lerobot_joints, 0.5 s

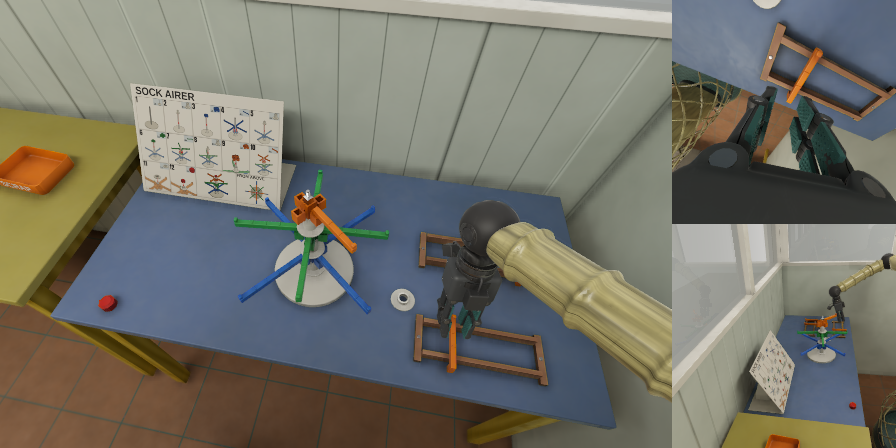R joints 95 71 65 109 -89 -84 25, 581 -465 887, -26 -5 -96, 21 -98 0, 30. Torso joints 730. Camera 273 -302 1552, 58 14 -80, 25 -97 1
{"j1.pos": 94.6, "j2.pos": 71.4, "j3.pos": 64.9, "j4.pos": 109.3, "j5.pos": -88.6, "j6.pos": -84.0, "j7.pos": 25.1, "grip.pos": 26, "t1.pos": 730.0}

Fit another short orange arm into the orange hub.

{"j1.pos": 91.4, "j2.pos": 69.8, "j3.pos": 61.4, "j4.pos": 103.1, "j5.pos": -85.4, "j6.pos": -82.0, "j7.pos": 27.1, "grip.pos": 26, "t1.pos": 730.3}
